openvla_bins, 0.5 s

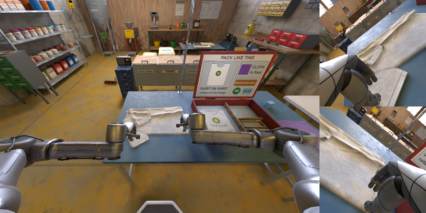R 162 142 732, 0 73 69, -1 -69 73, 31, tips 15 27 134, 25 74 135, 7 74 135, -11 75 131. L -168 186 669, 0 74 67, 0 67 -74, 28, tips 15 -29 134, 24 -73 135, 7 -74 135, -11 -75 132. Base. Head 0 42. Camera 648, 0 -74 -67

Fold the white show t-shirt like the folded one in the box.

131 137 136 130 127 129 75 128 128 128 128 128 128 128 128 128 128 128 128 130 152 130 131 128 128 77 128 128 128 128 128 128 128 128 128 128 128 128 128 128 128 128 128
